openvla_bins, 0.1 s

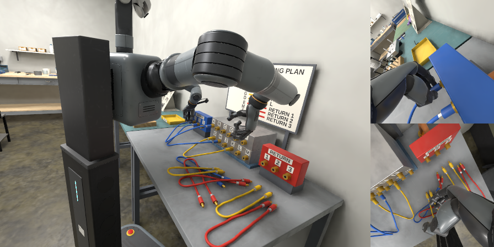R 198 12 752, -66 24 71, 28 96 -6, 48, tips 17 14 123, 26 79 124, 6 79 125, -13 40 67. L 31 -15 1303, -2 98 18, 49 17 -86, 9, tips 16 -35 122, 25 -62 125, 6 -60 124, -14 -43 56. Base. Camera 1279, 8 -95 -30

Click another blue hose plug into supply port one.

128 128 128 128 128 128 128 128 128 128 128 128 128 128 128 128 128 128 128 129 128 128 126 129 128 0 128 128 128 128 128 128 128 128 128 128 128 128 128 128 128
